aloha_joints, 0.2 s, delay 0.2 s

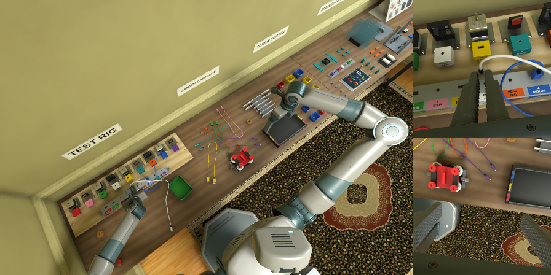R joints -5 124 16 113 124 -85 28, 439 -459 404, 0 0 -100, 0 -100 0, 128. L joints 88 60 -113 115 -148 53 -99, 680 353 90, 67 1 -74, 0 -100 -1, 10. Torso joints 695. Base. Camera 245 124 1353, 32 -24 -92, -59 -81 0
[1.538, 1.048, -1.970, 2.006, -2.575, 0.921, -1.733, 0.08, -0.094, 2.156, 0.279, 1.968, 2.168, -1.485, 0.481, 1.00, 0.695, 0.000, 0.000, 0.000]

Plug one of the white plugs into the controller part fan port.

[1.494, 1.040, -1.965, 1.985, -2.618, 0.897, -1.708, 0.00, -0.094, 2.156, 0.278, 1.968, 2.168, -1.486, 0.481, 1.00, 0.695, 0.000, 0.000, 0.000]
